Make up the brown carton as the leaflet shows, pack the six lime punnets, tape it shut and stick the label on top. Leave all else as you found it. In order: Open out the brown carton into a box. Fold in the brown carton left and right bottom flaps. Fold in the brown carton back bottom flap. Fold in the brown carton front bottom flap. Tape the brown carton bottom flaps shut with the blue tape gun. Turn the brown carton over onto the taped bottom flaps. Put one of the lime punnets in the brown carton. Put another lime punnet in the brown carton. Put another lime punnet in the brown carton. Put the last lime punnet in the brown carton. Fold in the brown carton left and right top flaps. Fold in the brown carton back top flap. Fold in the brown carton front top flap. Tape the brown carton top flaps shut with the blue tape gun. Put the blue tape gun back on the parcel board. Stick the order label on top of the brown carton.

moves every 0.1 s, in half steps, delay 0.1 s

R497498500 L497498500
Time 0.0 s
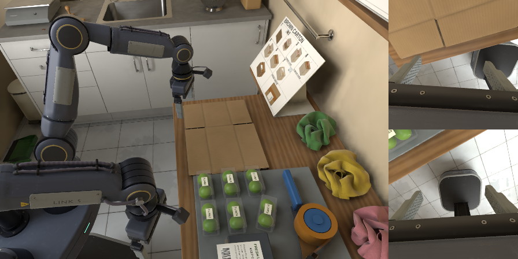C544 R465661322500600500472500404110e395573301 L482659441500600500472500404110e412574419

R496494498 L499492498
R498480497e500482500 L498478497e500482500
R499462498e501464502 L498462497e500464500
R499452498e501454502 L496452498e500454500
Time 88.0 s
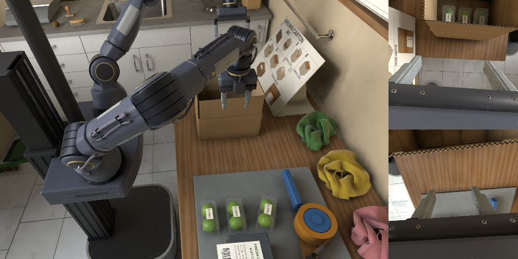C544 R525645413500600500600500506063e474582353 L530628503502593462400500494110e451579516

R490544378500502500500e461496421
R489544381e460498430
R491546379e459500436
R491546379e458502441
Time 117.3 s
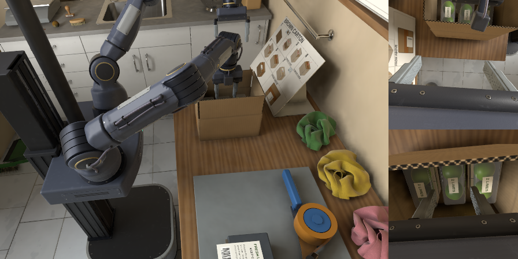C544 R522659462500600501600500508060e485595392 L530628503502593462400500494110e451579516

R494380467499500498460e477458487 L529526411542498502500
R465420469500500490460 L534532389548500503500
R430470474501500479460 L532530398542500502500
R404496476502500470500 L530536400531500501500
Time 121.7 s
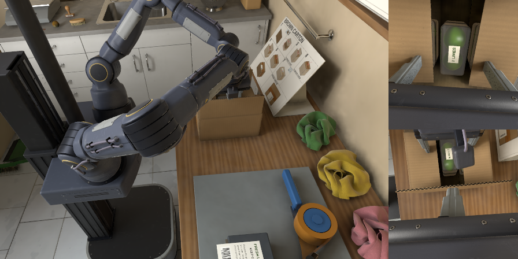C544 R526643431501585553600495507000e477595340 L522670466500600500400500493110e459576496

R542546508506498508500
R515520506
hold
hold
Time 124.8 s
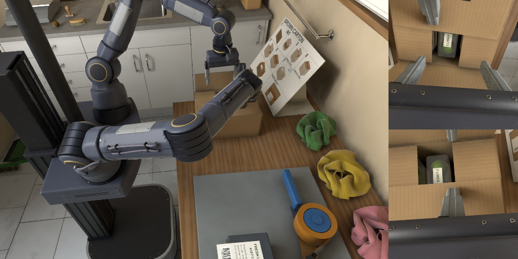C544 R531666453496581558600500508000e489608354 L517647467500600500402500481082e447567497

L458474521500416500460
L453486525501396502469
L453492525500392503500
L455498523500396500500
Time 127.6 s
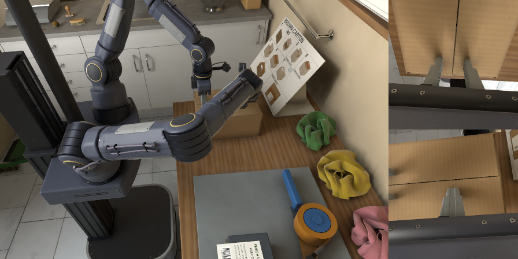C544 R531662449496582557600500508000e488606353 L500668455500600500507500400036e445563487

R539488395482500499540
R550506373476500499540e486494470
R550508373476500499540e490500475
R550510371475500497528
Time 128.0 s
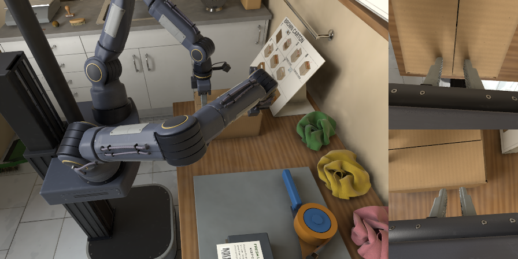C544 R541662426497589545600500507036e485604347 L500668455500600500507500400036e445563487

R550510373475500497500
R550506376476500499500
R552506372474502500500
R550508373475502497500
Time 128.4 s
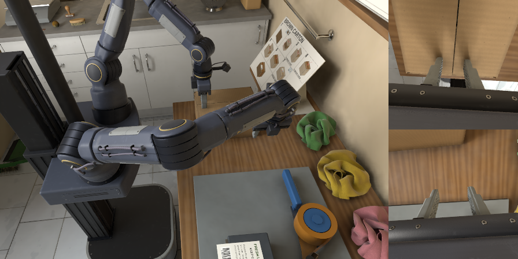C544 R551664400498596529600500507050e484604345 L500668455500600500507500400036e445563487

R550508371475500497500e509516505
R550508373475500497500e516524510
R550508376476500499500
R550506373475500497500
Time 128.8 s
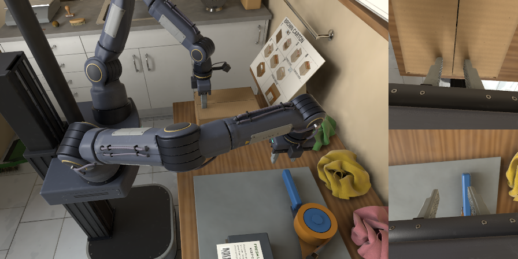C544 R562665373499599512600500507050e487608347 L500668455500600500507500400036e445563487

R544506385476500499500
R530504425483500498500
R513502472
hold
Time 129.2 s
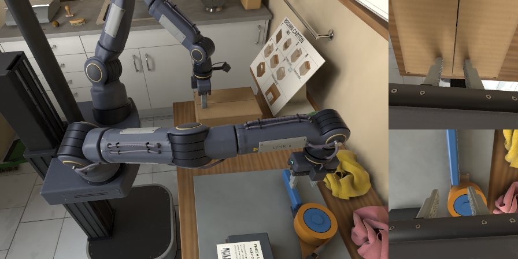C544 R568666357500600501600500507050e490613353 L500668455500600500507500400036e445563487

hold
hold
hold
hold
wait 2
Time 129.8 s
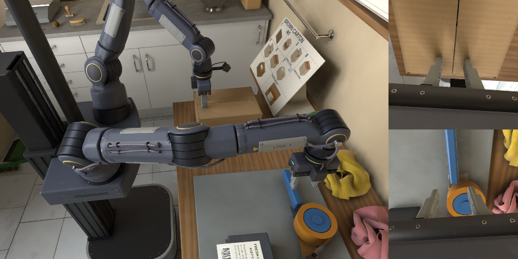C544 R569666357500600500600500507050e490613353 L500668455500600500507500400036e445563487

R501550502
R501600502
R500616500
R500590500
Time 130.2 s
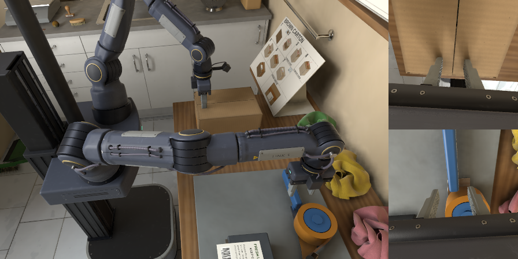C544 R569682357500600500600500507050e491619350 L500668455500600500507500400036e445563487

R499576498
R497562500500500500460
R497540500500500500460
R500514500500500500460
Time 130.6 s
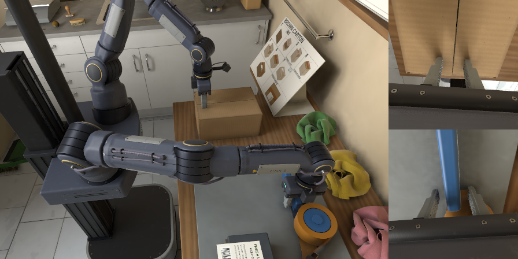C544 R569695357500600500600500507050e492625350 L500668455500600500507500400036e445563487

R500500500
R498500501500500500464
hold
hold
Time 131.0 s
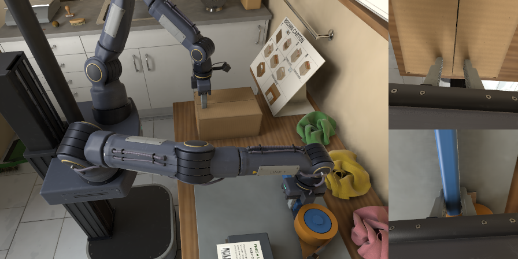C544 R569695357500600500600500507022e492625350 L500668455500600500507500400036e445563487

hold
R497458500e498488497
R497418500
R502388499
R499392511502500499500
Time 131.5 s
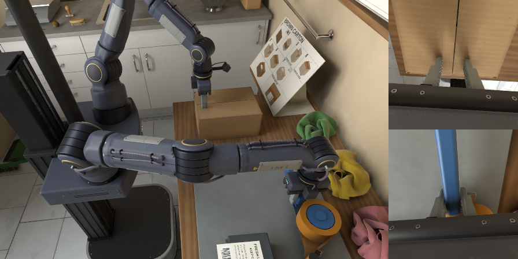C544 R569682357499600501600500507022e491620350 L500668455500600500507500400036e445563487

R496412549517498499500
R492434593534494498500
R489448618544492498500
R489446624547494498500
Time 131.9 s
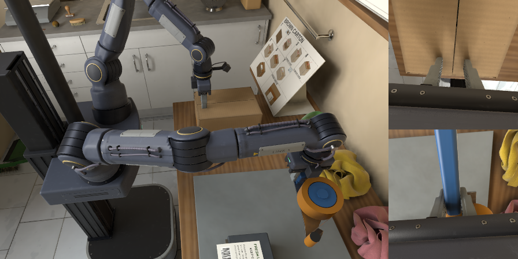C544 R568667373500598522600498510022e490614351 L500668455500600500507500400036e445563487

R489444621547494498500
R487442622550494499500
R486442621550494499500e505514496
R488442620547494498500
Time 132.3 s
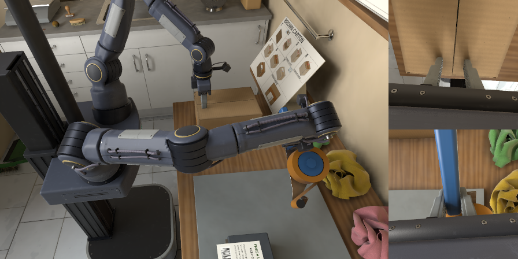C544 R565656398498584554599494513022e490615350 L500668455500600500507500400036e445563487

R489444618547494498500
R488442620547494498500
R488440620550494499500
R488438620550494499500
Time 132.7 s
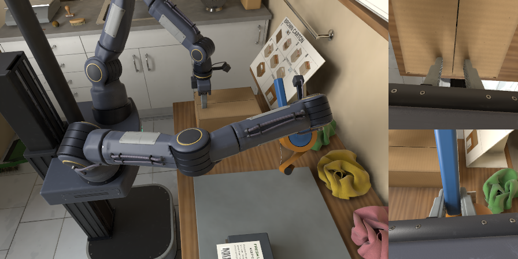C544 R563645422495561579598489514022e492619353 L500668455500600500507500400036e445563487

R488444617548496500500
R488448620550496499500
R491460617550496499500
R494476615548498500500e517566553
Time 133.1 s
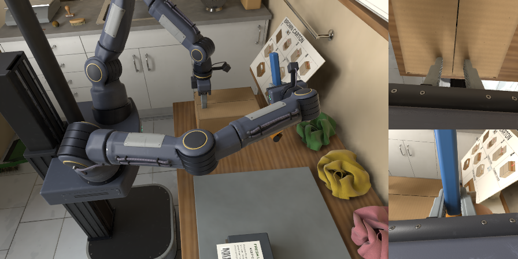C544 R561635446492530595598484513022e495627359 L500668455500600500507500400036e445563487

R497490615548500503500
R496500608545502505500
R498504571528502503500
hold
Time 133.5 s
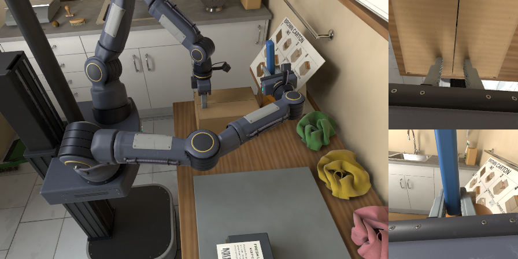C544 R561634467491501600598483509022e497640372 L500668455500600500507500400036e445563487

R500498500502502499500 L499516498500500500500
hold
R499498498
R496498498
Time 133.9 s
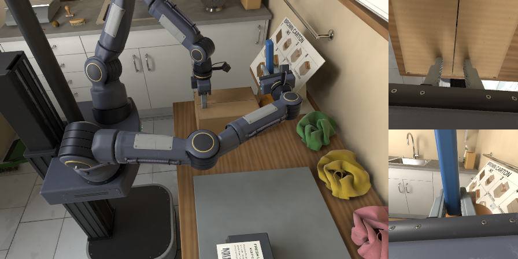C544 R561634467492500600598483508022e496640372 L500668455500600500507500400036e445563487

R483496498502500496500
R468496498501500494500
R463496496
R468498495500500497500
